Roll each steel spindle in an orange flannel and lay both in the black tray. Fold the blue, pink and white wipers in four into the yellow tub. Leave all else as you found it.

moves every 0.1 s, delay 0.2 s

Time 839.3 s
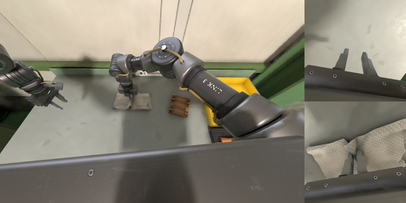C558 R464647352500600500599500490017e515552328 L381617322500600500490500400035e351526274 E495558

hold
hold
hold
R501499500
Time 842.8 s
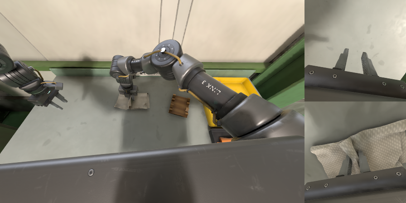C558 R463649352500600501599500490018e514553327 L381617322500600500490500400035e350526274 E495558

hold
hold
R501502500
hold
R501503500
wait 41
R501502500499500499493
hold
R500503499500500500500
hold
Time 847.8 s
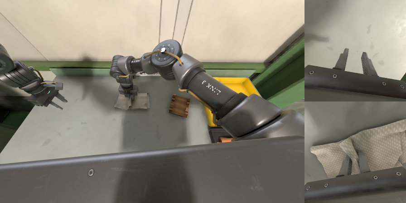C558 R464649352500600500599500490018e514553327 L381617322500600500490500400035e350526274 E495558

R501503499500500500496
hold
R501503500500500500495
R501503500500500500495
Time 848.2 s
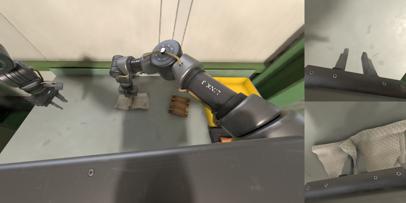C558 R463649352500600500599500490010e514553327 L381617322500600500490500400035e350526274 E495558

hold
hold
hold
hold
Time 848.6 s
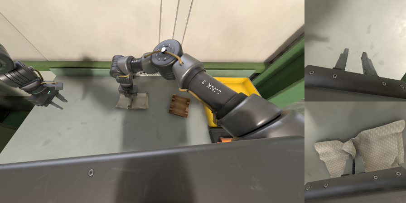C558 R463649352499600500599501490004e514553328 L381617322500600500490500400035e350526274 E495558

R501499501
R501495501
R501492500
R500490500
R500490500
R500490499
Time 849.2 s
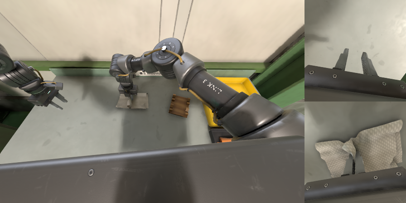C558 R464647352500600500599500490004e515552328 L381617322500600500490500400035e351526274 E495558

R501490500
R500491500
R500494500
hold
